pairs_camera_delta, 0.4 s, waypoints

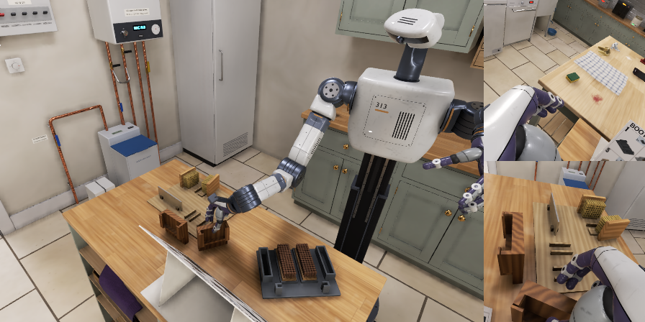R -106 224 1054, -37 85 38, -36 -51 78, 43, tips 15 18 124, 23 76 125, 6 76 125, -10 40 66, -21 39 60. L 448 49 651, -84 49 24, -17 -65 74, 96, tips 15 12 123, 21 -106 124, 4 -106 125, -13 -107 122, -28 -104 102. Base. Camera 867, 3 -85 -53

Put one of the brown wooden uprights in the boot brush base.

R: position x=-1 y=+12 z=+7 rotation rx=-0.1 ry=-0.1 rz=+0.0 grip=-1 thumb thumb_x=+0 thumb_y=+0 thumb_z=+0 index index_x=+0 index_y=+0 index_z=+0 middle middle_x=+0 middle_y=+0 middle_z=+1 ring ring_x=+0 ring_y=+1 ring_z=+0 little little_x=+0 little_y=+1 little_z=+0 | L: position x=+0 y=+0 z=+0 thumb thumb_x=+0 thumb_y=+0 thumb_z=+0 index index_x=+0 index_y=+0 index_z=+0 middle middle_x=+0 middle_y=+0 middle_z=+0 little little_x=+0 little_y=+0 little_z=+0 | base forward=+0 left=+0 turn_left=+0.0
